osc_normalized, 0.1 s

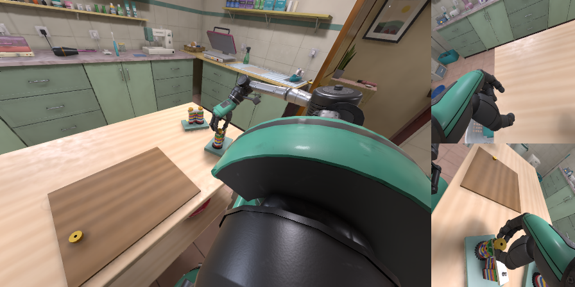R 317 -595 923, -1 -1 -100, 55 84 -1, 19, tips 15 31 123, 24 64 125, 7 64 125, -10 40 60, -21 40 54. L 549 303 1001, 0 -26 -97, -100 0 0, 31, tips 15 -15 124, 15 -79 125, 6 -44 74, -10 -40 66, -21 -39 60. Base. Head -61 36. Camera 103 -76 1294, 31 -71 -63, -87 -49 12

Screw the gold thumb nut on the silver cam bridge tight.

[-0.003, 0.001, -0.005, -0.003, 0.006, -0.341, 0.92, 0.000, 0.000, 0.000, 0.000, 0.000, 0.000, 0.000, 0.000, 0.000, 0.000, 0.000, 0.000, 0.000, 0.000, 0.000, 0.000, 0.000, 0.000, 0.000, 0.000, 0.000, 0.35, 0.000, 0.000, 0.000, 0.000, 0.000, 0.000, 0.000, 0.000, 0.000, 0.000, 0.000, 0.000, 0.000, 0.000, 0.000, 0.000, 0.000, 0.000, 0.000, 0.000]
